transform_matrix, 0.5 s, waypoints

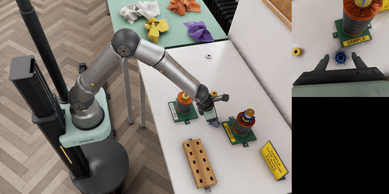R 632 -189 37, 49 -10 -87, -20 -98 0, 74. Base. Camera 176 -701 976, 14 60 -79, 97 -23 0
matrix: 0.849 -0.205 0.487 0.632 -0.178 -0.979 -0.100 -0.189 0.497 -0.002 -0.868 0.037; gripper: 0.074
base: 0.000 0.000 0.000

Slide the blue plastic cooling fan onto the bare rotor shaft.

matrix: 0.848 -0.205 0.488 0.632 -0.179 -0.979 -0.101 -0.190 0.498 -0.001 -0.867 0.018
